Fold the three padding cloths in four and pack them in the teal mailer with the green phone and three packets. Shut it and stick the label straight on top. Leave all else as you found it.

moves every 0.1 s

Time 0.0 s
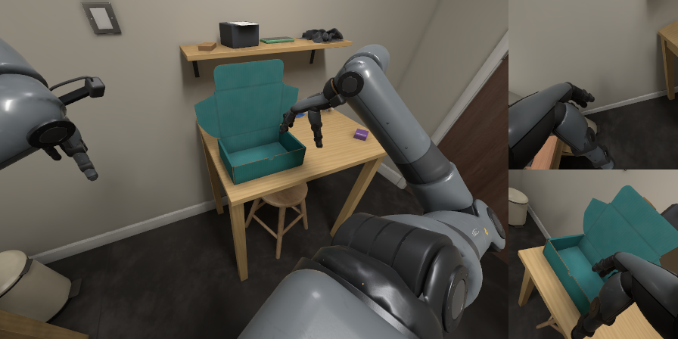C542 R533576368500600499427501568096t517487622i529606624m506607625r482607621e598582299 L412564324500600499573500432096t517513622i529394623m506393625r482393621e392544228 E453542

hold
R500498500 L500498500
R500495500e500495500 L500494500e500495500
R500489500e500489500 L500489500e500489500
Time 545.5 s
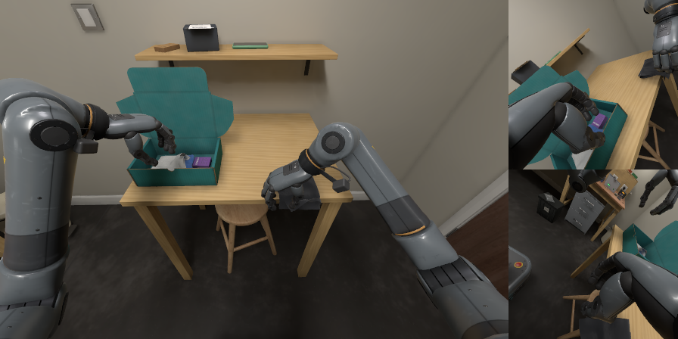C542 R520606328506600500401506509037t517520624i526573625m506574625r485574621e593601278 L443574341512598518445521419032t517477623i526429625m506429625r485429621e402604267 E500542

R503496496504506504500t500483500i502516500m500516500r499514501
R504496496504507504500t500482500i502518500m500517500r499516500
R504496496506508505500t500485500i501516500m500518499r498518500
R504496495506509505500t500482498i502516499m500518500r498519499
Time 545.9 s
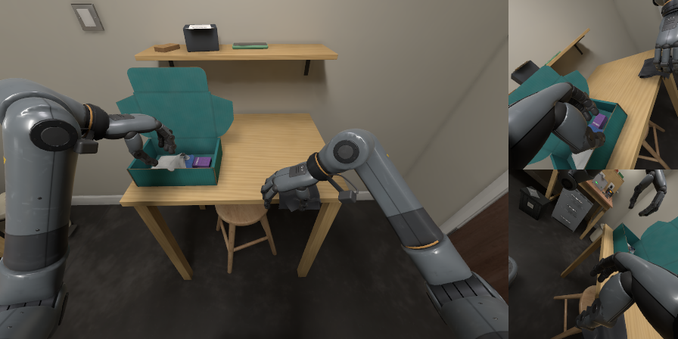C542 R521605327500600508402499520079t517500624i528595625m506595625r483594621e596604271 L443574341512598518445521419032t517477623i526429625m506429625r485429621e401604267 E500542

R505496495506510506500
R505496495507510507500i501506499
R506497495508511507500r500502500
R506497495508512507500
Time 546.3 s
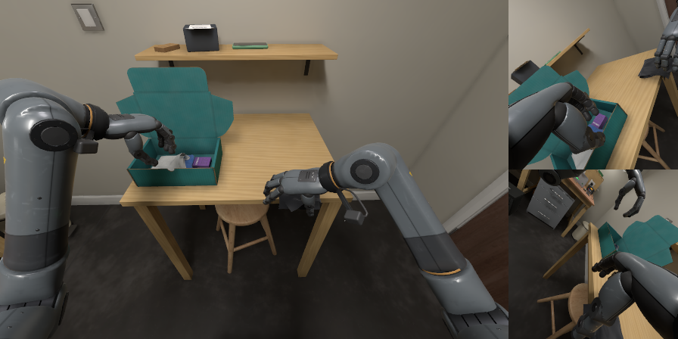C542 R523603325492598518407486534096t517488622i529605624m506607625r482607621e599609260 L443574341512598518445521419032t517477623i526429625m506429625r485429621e401604267 E500542

R506498495508512507500
R505499495508512508500
R506500496508513508500
R506500497509513508500e491514461
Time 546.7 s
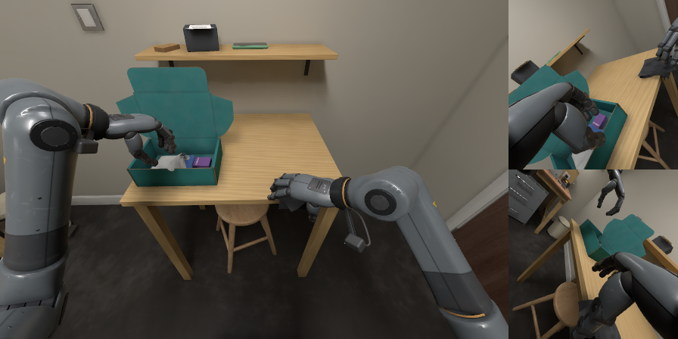C542 R525602324486594532418471549096t517487622i529606623m506607625r482607621e599614245 L443574341512598518445521419032t517477623i526429625m506429625r485429621e401604267 E500542

R506500497509513508500e483517459
R506501498509513508500e482514458
R506503499508513507500
R507505499508512507500
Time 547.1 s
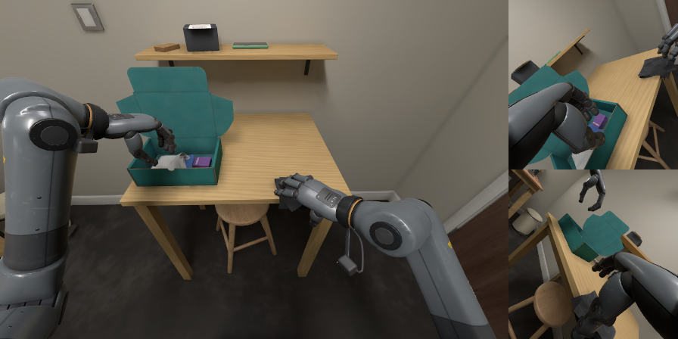C542 R527602324483586547433455559096t517487622i529606623m506607625r482607621e593619227 L443573341512598518445521419032t517477623i526429625m506429625r485429621e401604267 E500542

R507506499508512507500
R507508499508512507500e471503456
R506509499508512507500e462503456
R506510499508512507500e460500458
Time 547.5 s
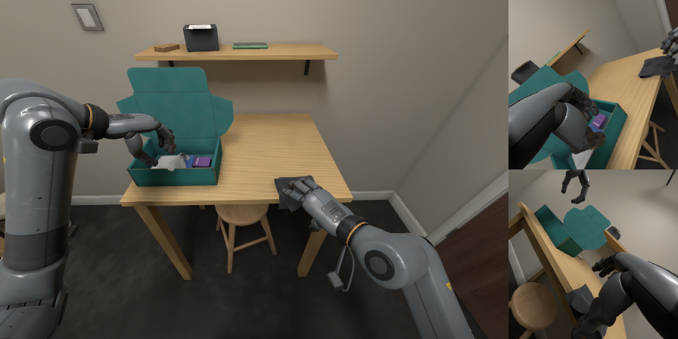C542 R530605324484578560450441563096t517487622i529606623m506607625r482607621e581621208 L443574341512598518445521419032t517477623i526429625m506429625r485429621e401604267 E500542

R506510500508512507500e463496463
R506510501508511507500e473492470
R505510500507511507500e482491476
R504509500507511507500e487491481
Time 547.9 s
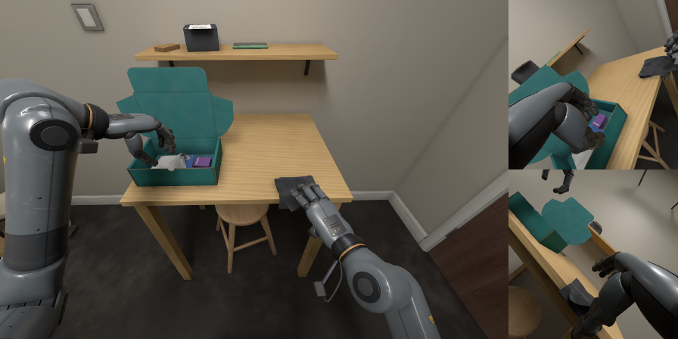C542 R533609324487569571468429563096t517487622i529606623m506607625r482607621e568618194 L443574341512598518445521419032t517477623i526429625m506429625r485429621e401604267 E500542

R502508501507510506500e488493485
R502508501506509505500e487495489
R502508502505508505500e487497493
R501506503505507504500
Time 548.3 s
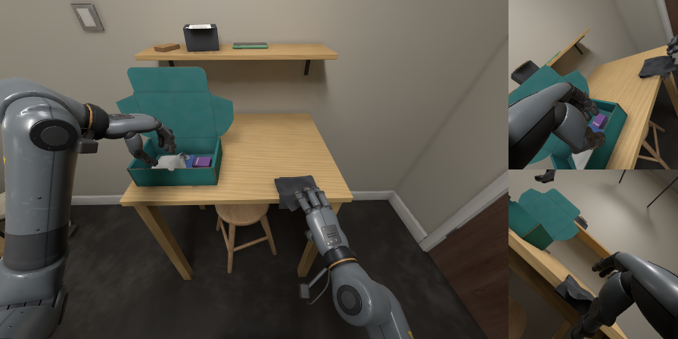C542 R534612325492561579484421559096t517487622i529606623m506607625r482607621e563615189 L443574341512598518445521419032t517477623i526429625m506429625r485429621e401604267 E500542

R501506504504506504500
R501506504504506504500
R500506504504505503500
R500505504503505503500
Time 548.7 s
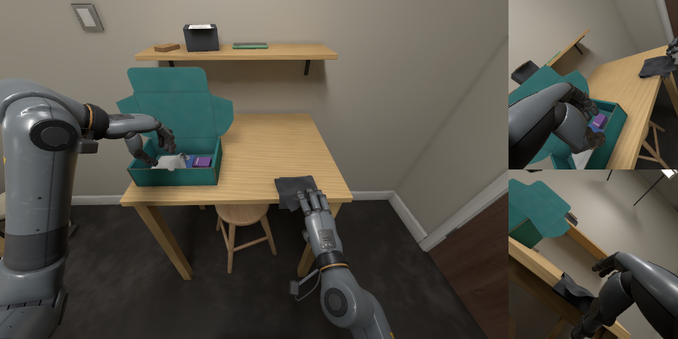C542 R535615327496556583493417555096t517487622i529606623m506607625r482607621e561616189 L443574341512598518445521419032t517477623i526429625m506429625r485429621e401604267 E500542

R500504503503504503500
R500504502502503502500e501502503
R500503501501502501500e502502502
hold
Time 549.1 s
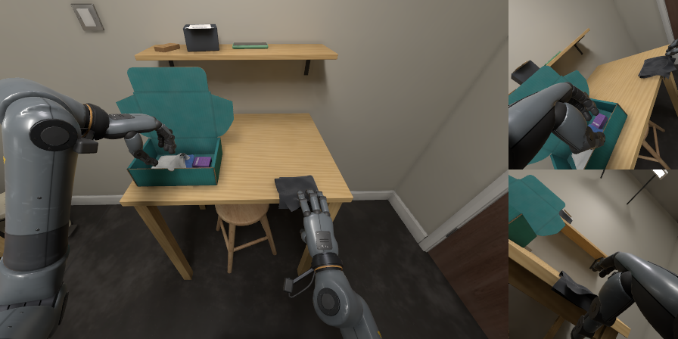C542 R535616328499553585499415553096t517487622i529606623m506607625r482607621e560616190 L443573341512598518445521419032t517477623i526429625m506429625r485429621e401604267 E500542

hold
R500499501i500498500r500499500
R497500503500498500500t500505501i499490501m500494499r501494500
R495500504500496500500t500511501i499486501m500489499r501488500
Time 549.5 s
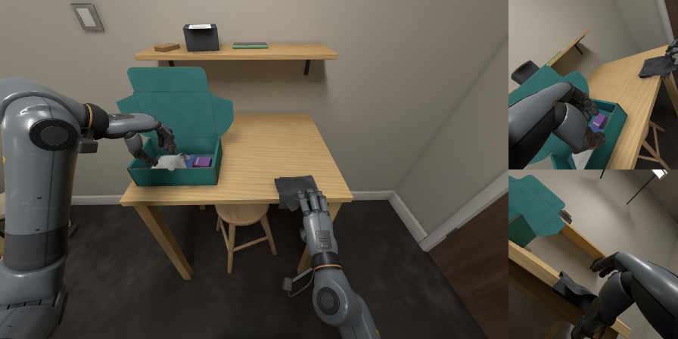C542 R534616329498553585498415553096t517488622i529602624m506605625r482605621e561617191 L443573341512598518445521419032t517477623i526429625m506429625r485429621e402604267 E500542

R494500505500496500500i499492501m500489500r501488500
R493500505500496500500t500507500i499495500m500495500r500495500
R492500505500495500500t500506500m500495500r500496500
R493501505500495500500t500507501i500496500m500499500r501494500
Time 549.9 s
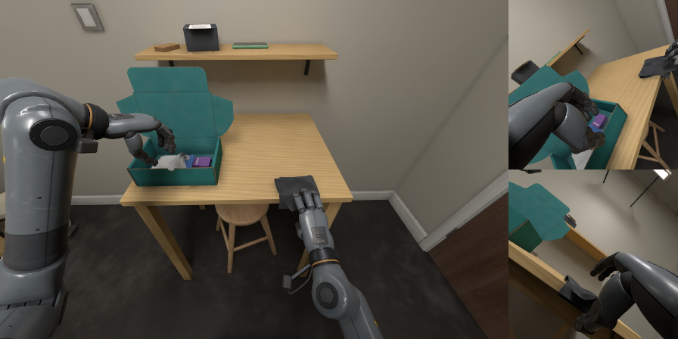C542 R531616331493553585495415552079t517499623i528592625m506595625r483595621e564619195 L443573341512598518445521419032t517477623i526429625m506429625r485429621e401604267 E500542

R495501505t500504500m500498500r500498500
R497501506t500508500i499493500m500494500r500495500
R497501506t500512500i499488500m500488500r501491500
R498502506t500512500i499488500m500488500r501488500
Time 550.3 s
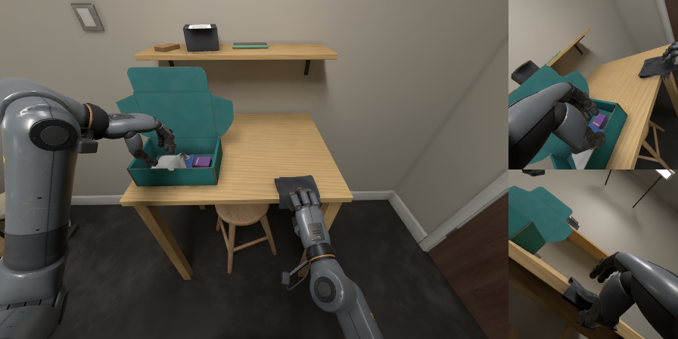C542 R529617333490553584493415552061t517509623i527584625m506588625r484587621e565620198 L443573341512598518445521419032t517477623i526429625m506429625r485429621e402604267 E500542

R498503506t500505500i500495500m500489500r501490500
R498501506t500504500i500495500m500494500
Rt500508500i500495500m500495500r500495500
R500498501m500495500r500495500
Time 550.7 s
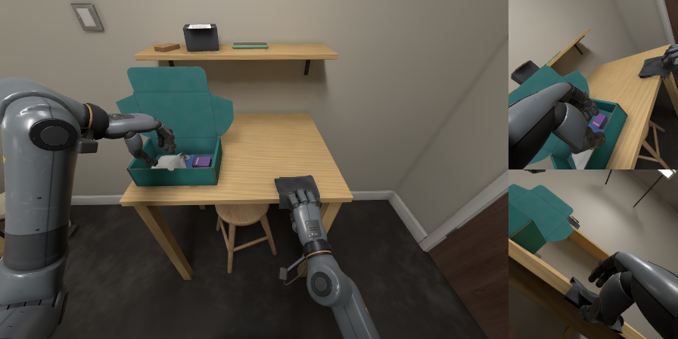C542 R528617336490553584493415552043t517517624i526576625m506577625r485577621e563622200 L443573341512598518445521419032t517477623i526429625m506429625r485429621e401604267 E500542

R500496500t500503500i500495500m500495500r500495500
R500496499t500502500m500495500r500496500
R500497499t500504500i500497500m500499500
R501496499t500501500i500499500m500498500
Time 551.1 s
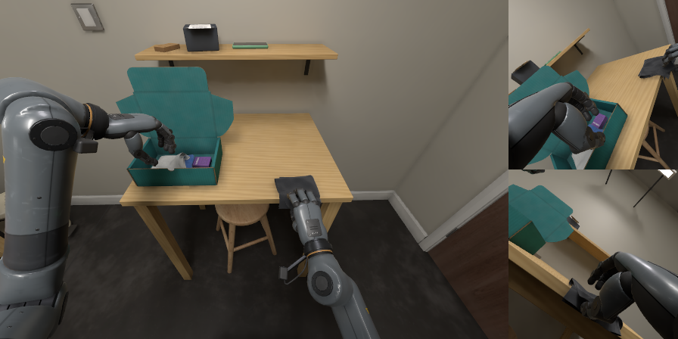C542 R528616335490553584493415552033t517522624i526571625m506572625r485572621e562621200 L443573341512598518445521419032t517477623i526429625m506429625r485429621e401604267 E500542

Rt500503500i500497500
R500499500t499499500i500501500
Ri500501500
hold
Rt500501500i500499500r500499500
Rt500505500i500495500m500495500r500495500
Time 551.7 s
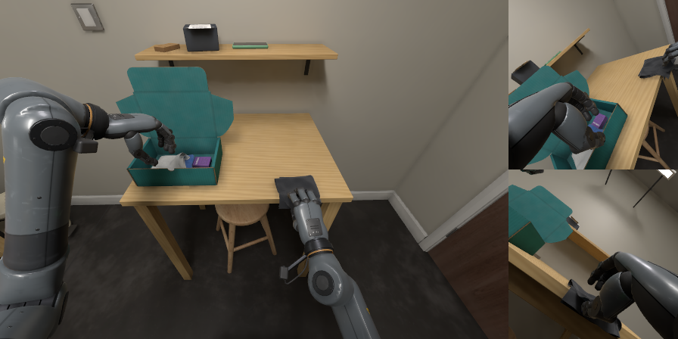C542 R528615335490553584493415552032t517523624i526571625m506571625r485571621e561621199 L443573341512598518445521419032t517477623i526429625m506429625r485429621e401604267 E500542

R500501499
R500502499t500505500i499495500m500495500r500495500
R500503499t500504500i499495500m500495500r500495500
R500502499t500504500i499495500m500495500r500495500
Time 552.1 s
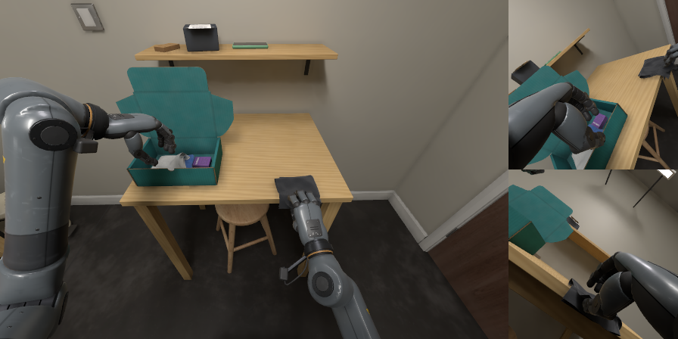C542 R528616335490553584493415552020t517529624i525564625m506565625r486565621e562621199 L443573341512598518445521419032t517477623i526429625m506429625r485429621e401604267 E500542

R500502498t500504500i499494500m500495500r500495500
R500503498t500504500i499494500m500495500r500495500
Rt500504500i499494500m500495500r500495500
R500502499t500504500i499494500m500495500r500495500
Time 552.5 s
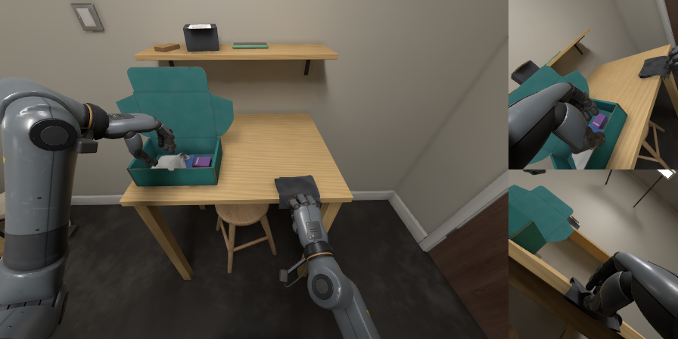C542 R528617334490553584493415552008t517533624i524557625m506558625r486559621e564621199 L443573341512598518445521419032t517477623i526429625m506429625r485429621e401604267 E500542

R500502499t500505500i499494500m500495500r500495500
R500502498t500505500i499493499m500495500r500495500
R500502498t500505500i499493499m500495500r500495500
R500502499t500505500m500494500r500494500
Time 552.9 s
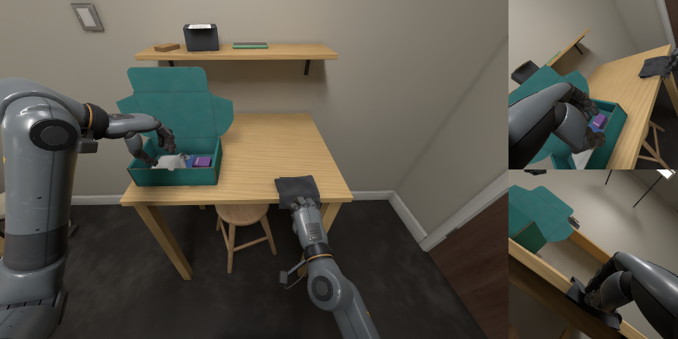C542 R528618334490553584494415552000t517538624i524551625m506552625r487553621e565621198 L443573341512598518445521419032t517477623i526429625m506429625r485429621e401604267 E500542

Rt500506500m500495500r500495500
R498500500500501500500i500498499m500498499
R495500501501503500500t502516495i499492497m500495498
R493500501502505500500t504527489i499486494m500492496
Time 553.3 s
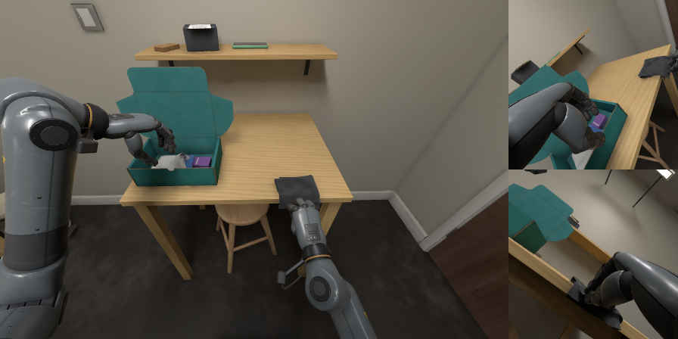C542 R527618334492552585495415552000t516538625i524549624m506550625r487548621e563621198 L443573341512598518445521419032t517477623i526429625m506429625r485429621e401604267 E500542

R493499502502506500500t505533484i499482491m500489494
R493499502501506500500
R492500501501505500500
R493500501502505500500e490500502
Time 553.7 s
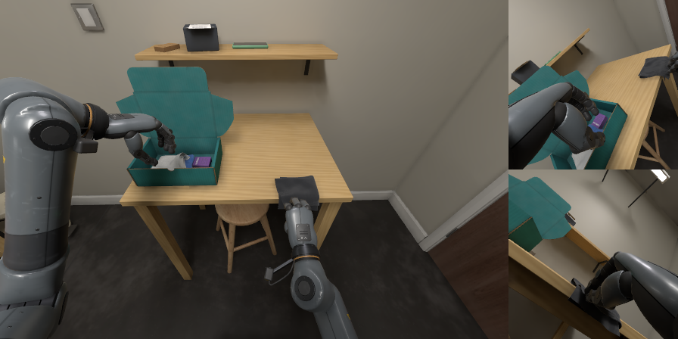C542 R525618335499550586499414550000t516542624i524549624m506549625r487548621e554621198 L443573341512598518445521419032t517477623i526429625m506429625r485429621e402604267 E500542

R494500502502505500500e492501504
R495500503501505500500e491501504
R495500503501505500500e491501504
R495500502502506500500e492502505
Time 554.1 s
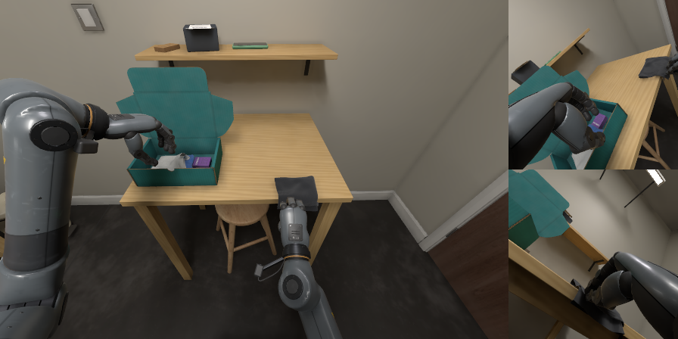C542 R522618336506548587503412548000t515542624i524549625m506549625r487548621e550621200 L443574341512598518445521419032t517477623i526429625m506429625r485429621e401604267 E500542

R494501502502506500500e493502505
Rt505529486
R498500501
R500500500
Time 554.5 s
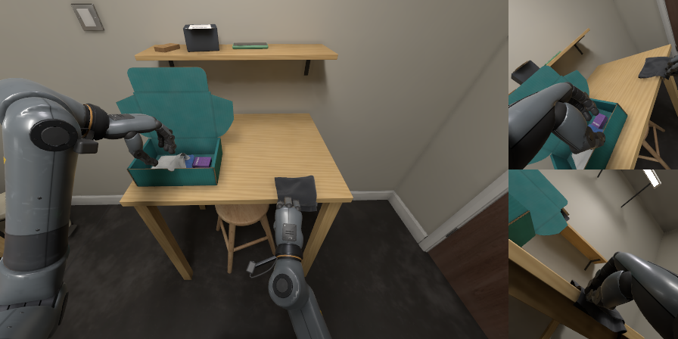C542 R521618336511547588505412546000t515542624i524550625m506549625r487548621e548622201 L443574341512598518445521419032t517477623i526429625m506429625r485429621e401604267 E500542

Rm500490495
Ri499483492
R500499500t505524489i499485494m500493496r500502500
R500498501t503508496i500501500m500504499r499510501e501501502
R500497502t502490500i501512501m500511500r499515501e502502503
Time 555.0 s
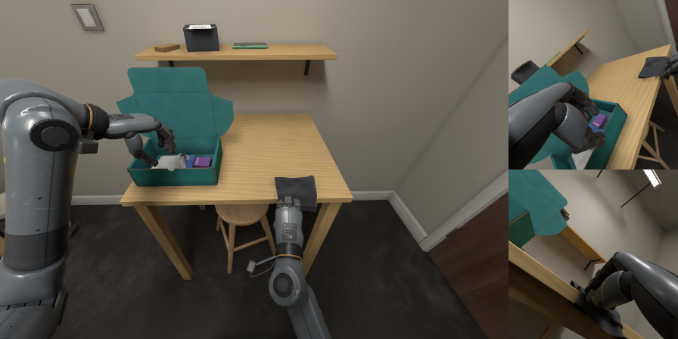C542 R521618337511547588505412546000t516542623i524550625m506551625r487551621e548622201 L443574341512598518445521419032t517477623i526429625m506429625r485429621e402604267 E500542

R500498502500501500500t501486500i501516500m500513500r499515500e503502504
R500498501t501482501i502516499m500513499e504502503
R500497501t500490500i501509499r499506499e504502503
R500497501t500497500i500503500m500504500e503502503
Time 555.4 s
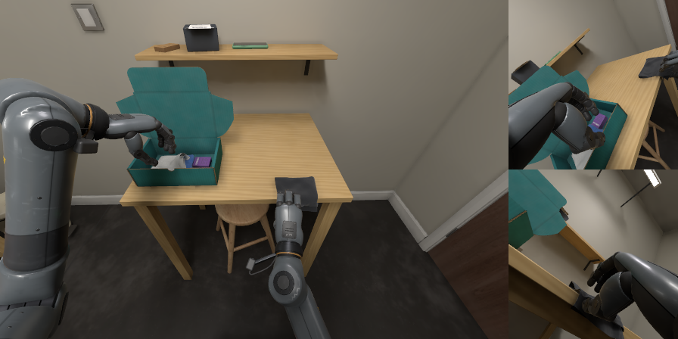C542 R521616337511547588505412546024t517526624i525568624m506566624r486566621e550623203 L443574341512598518445521419032t517477623i526429625m506429625r485429621e401604267 E500542

R500497501i500499500r500501500e503501503
R501498498t500495500i500504500m500505500r500505500e506500500
R501499494t500491500i501509500m500509500r499509500e509499497
R501500491i501508500e510499495
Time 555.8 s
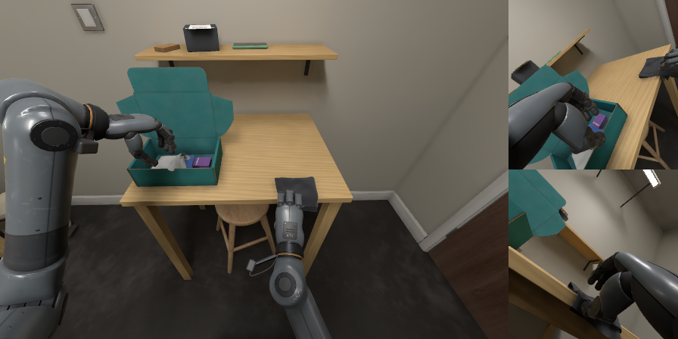C542 R521616336511547588505412546036t517521624i526573625m506573625r485573621e552623203 L443574341512598518445521419032t517477623i526429625m506429625r485429621e401604267 E500542

R501500490e511499494
R502500491e511498495
R502500491t500501500i500499500m500499500r500499500e511498495
R504500493500499500500t500495500i500505500m500505500r500505500e514498497
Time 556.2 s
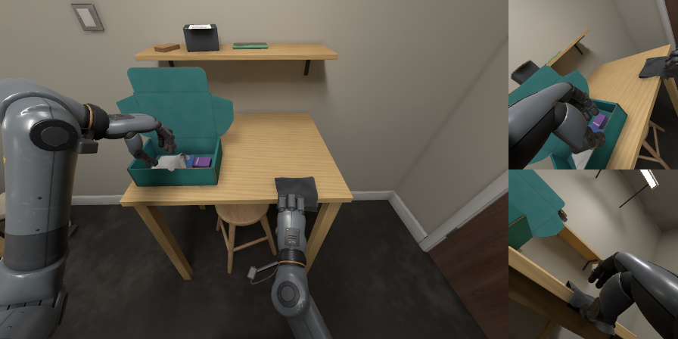C542 R522616332511547588505412547041t517518624i526575625m506575625r485575621e557622201 L443574341512598518445521419032t517477623i526429625m506429625r485429621e401604267 E500542

R508501497499497500500t500489500i501510500m500511500r499510500e517499499
R511502500499496500500t500487500i501513500m500513500r499513500e519499501
R511503501499496500500e520499501
R511502501498496500500e518498501
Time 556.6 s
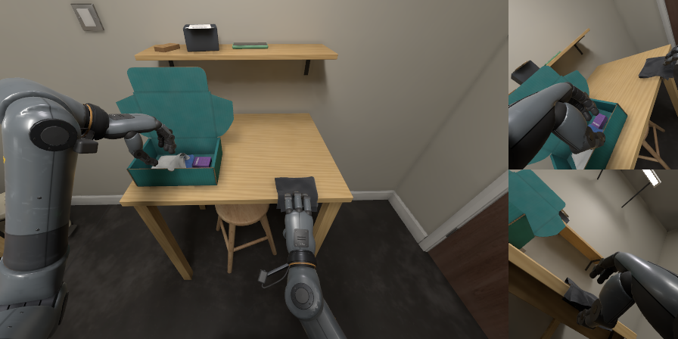C542 R526617332506548587503412548066t517506624i527588625m506588625r484588621e565622201 L443574341512598518445521419032t517477623i526429625m506429625r485429621e401604267 E500542

R512502500498497500500t500501500i500499500m500499500r500499500e516497499
R510503502499497500500t500496500i500504500m500504500r500504500e512497500
R509503504499497500500t500491500i501508500m500508500r499508500e507499501
R508503506498498500500e505501503
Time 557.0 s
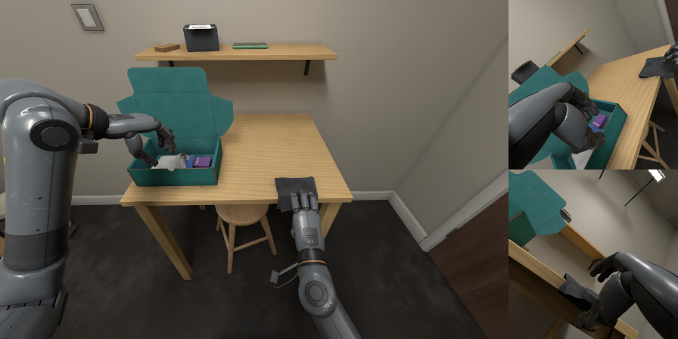C542 R530618333502551586500414551078t517500624i528594625m506594625r483594621e571621201 L443574341512598518445521419032t517477623i526429625m506429625r485429621e401604267 E500542

R507503507498498500500e504501504
R507502507499498500500m500502500e504500504
R508502506499498500500
R506502504499498500500
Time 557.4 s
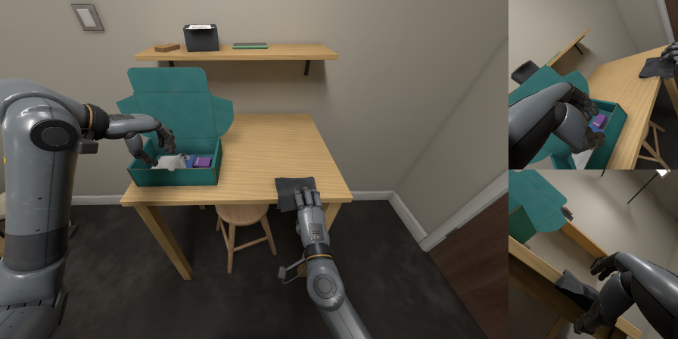C542 R534619336499552585499415552084t517496623i528596625m506597625r483596621e573621203 L443574341512598518445521419032t517477623i526429625m506429625r485429621e401604267 E500542

R502501502
hold
hold
R500500501
R500501506
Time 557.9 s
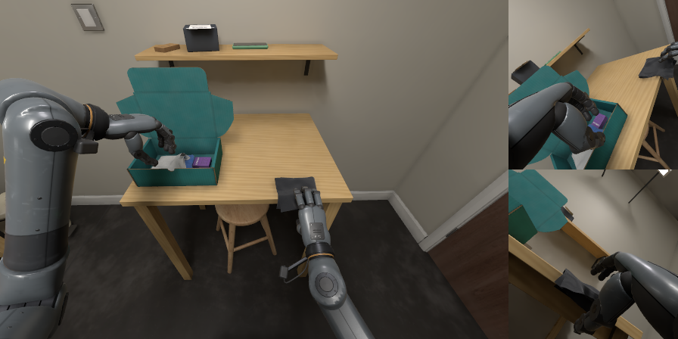C542 R534620336499552585498415552084t517496623i528596625m506597625r483596621e573621203 L443574341512598518445521419032t517477623i526429625m506429625r485429621e401604267 E500542

R500501512
R500501515
R500501515
R499501514
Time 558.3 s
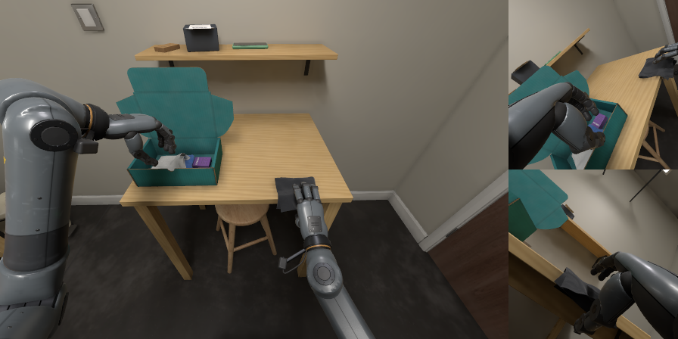C542 R534620341499553585498415552084t517496623i528596625m506597625r483596621e571624209 L443574341512598518445521419032t517477623i526429625m506429625r485429621e401604267 E500542

R500501514
R500501514
R500501513t500503500i500497500m500498500r500497500
R500498507t500505500i500495500m500495500r500495500
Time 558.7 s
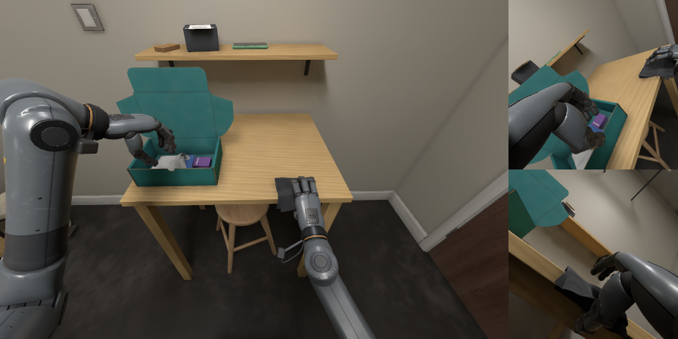C542 R534621348499552585498415552083t517497624i528595625m506596625r483596621e569626214 L443574341512598518445521419032t517477623i526429625m506429625r485429621e401604267 E500542

R500496499t500505500e497501499
R500494495t500504501m500499500r500494500e500499496
R500495494t500510501i500494501m500498500r501494500e503499497
R500495495t500504500i500495500m500495500r500496500e502499496
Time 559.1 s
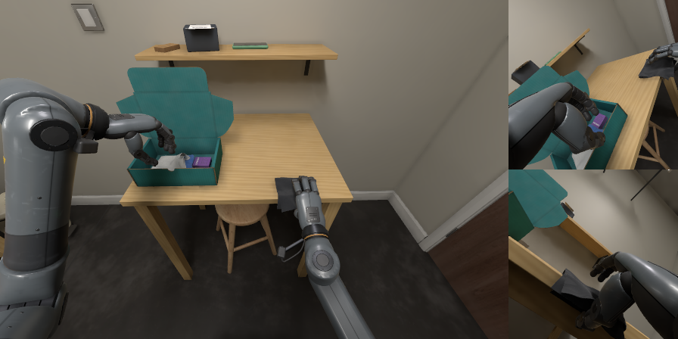C542 R534619347499552585498415552071t517504624i528590625m506593625r484589621e569625213 L443574341512598518445521419032t517477623i526429625m506429625r485429621e402604267 E500542

R500495495t500505499i500496500m500495500r500495500e497499495
R500494494t500500499i500497500m500495500e496498494
R500493494t500504500i499494500m500493500r500495500e497499494
R500494495t500509500i499489500m500489500r500495500e500499496
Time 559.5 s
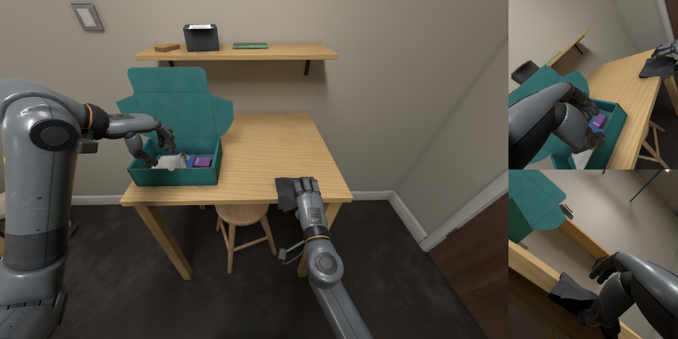C542 R534616345499552585498415552061t517508624i527584625m506586625r484583621e568625211 L443574341512598518445521419032t517477623i526429625m506429625r485429621e401604267 E500542

R500496496t500504500i500499500m500499500e504499499
R500496497t501513499i500495499m500497499r500495500e507498500
R500496497t500501500i500496500m500496500e507498500
R500496497t500503500m500495500r500496500e504499499
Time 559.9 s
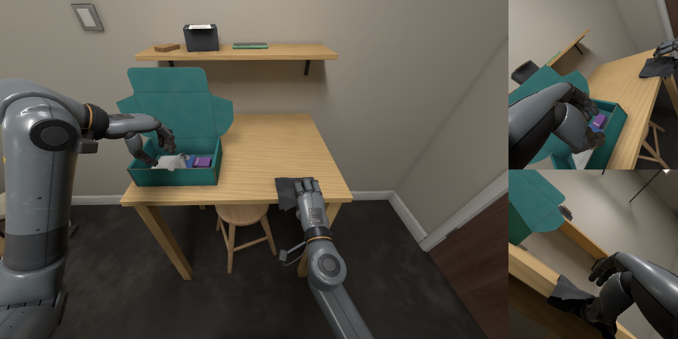C542 R534614343499553585498415552043t517518623i526577624m506579624r485578621e570624210 L443574341512598518445521419032t517477623i526429625m506429625r485429621e401604267 E500542

R500496497t499500500m500495500r500497500e500500498
R500497498t500510498i500495499m500498499r500495500e499500498
R500499499t500501500i500500499m500498500r500499500e499500499
Ri500501500
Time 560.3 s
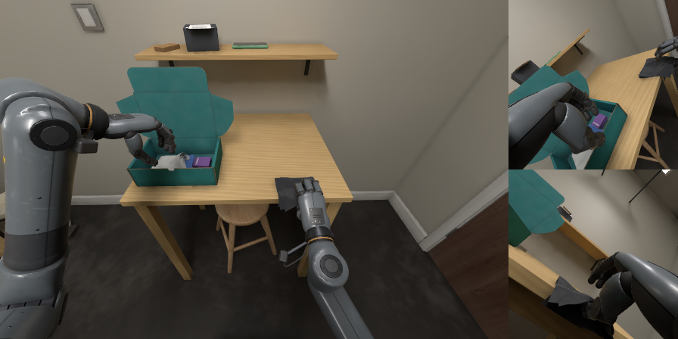C542 R534613342499552585498415552035t517523623i526572624m506575624r485574621e570624209 L443573341512598518445521419032t517477623i526429625m506429625r485429621e401604267 E500542

Rt500496501
hold
hold
R499503499502501500500t500494500i500505500m500506500r499506500
R499507498504500500500t500491500i501509500m500509500r499509500
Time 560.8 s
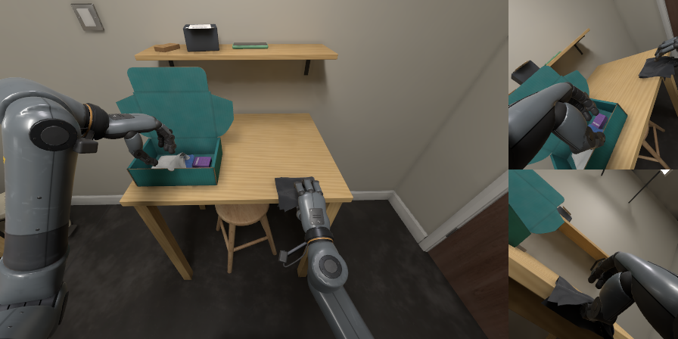C542 R533614342499552586499414552042t517518624i526576625m506576625r485576621e571624210 L443573341512598518445521419032t517477623i526429625m506429625r485429621e402604267 E500542

R498508497505500500500i501508500e522495505
R498507497506500500500t500499500i500501500m500501500r500501500e521495506
R499507498506500500500t500497500i500503500m500503500r500503500e519496508
R499507500506499500500t500491500i501508500m500508500r499508500e517497509
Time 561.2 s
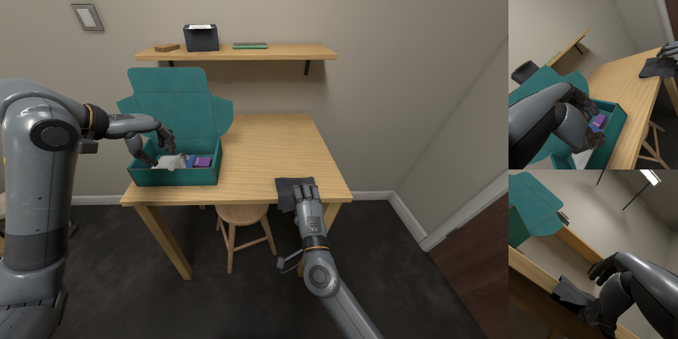C542 R533617341499544590499410544054t517511624i527582625m506582625r484582621e580622213 L443574341512598518445521419032t517477623i526429625m506429625r485429621e401604267 E500542

R499507500505499500500t500490500i501510500m500510500r499510500e514497509
R500506500505500500500
R500506500505500500500
R499506500505500500500
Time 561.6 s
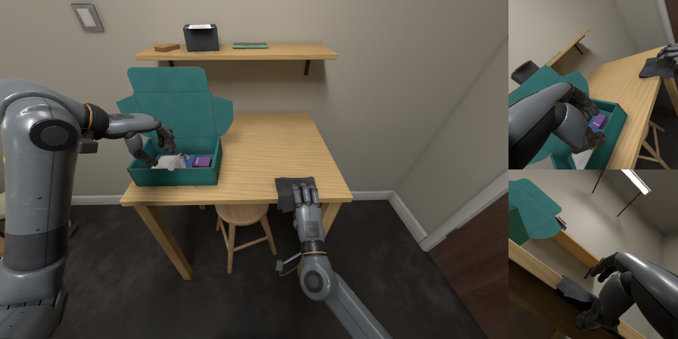C542 R533619341499537593499407537074t517502624i528592625m506592625r483592621e586621216 L443573341512598518445521419032t517477623i526429625m506429625r485429621e401604267 E500542

R499503504t500499500m500501500
R500501509501500500500
R500501510
R500501510
